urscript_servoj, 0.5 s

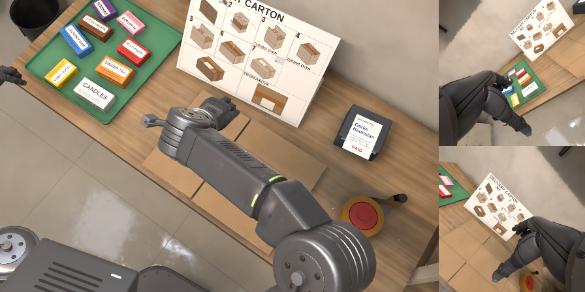R joints 140 6 -118 104 -82 62 -88, 470 57 379, 0 0 -100, 100 0 0, 81, tips 13 -10 103, 18 89 104, 3 90 105, -11 90 102, -24 88 86. L joints 68 124 -58 123 105 -57 4, 325 480 346, 0 0 -100, -100 0 0, 81, tips 13 10 103, 18 -89 104, 3 -90 105, -11 -90 102, -24 -88 86. Torso joints 764. Base. Camera 171 -134 1182, 32 18 -93, 49 -87 0
servoj([2.4463, 0.1098, -2.0516, 1.8124, -1.4369, 1.0817, -1.5287]) # right
rq_move(0) # right
set_thumb([0.013, -0.010, 0.103]) # right
set_index([0.018, 0.089, 0.104]) # right
set_middle([0.003, 0.090, 0.105]) # right
set_ring([-0.011, 0.090, 0.102]) # right
set_little([-0.024, 0.088, 0.086]) # right
servoj([1.1790, 2.1655, -1.0146, 2.1520, 1.8341, -0.9929, 0.0682]) # left
rq_move(0) # left
set_thumb([0.013, 0.010, 0.103]) # left
set_index([0.018, -0.089, 0.104]) # left
set_middle([0.003, -0.090, 0.105]) # left
set_ring([-0.011, -0.090, 0.102]) # left
set_little([-0.024, -0.088, 0.086]) # left
set_torso([0.764])
set_base([0.000, 0.000, 0.0000])

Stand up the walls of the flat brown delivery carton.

servoj([2.4477, 0.1141, -2.0521, 1.8168, -1.4378, 1.0807, -1.5280]) # right
servoj([1.1789, 2.1668, -1.0116, 2.1561, 1.8333, -0.9938, 0.0722]) # left
set_base([0.006, 0.099, -0.0718])
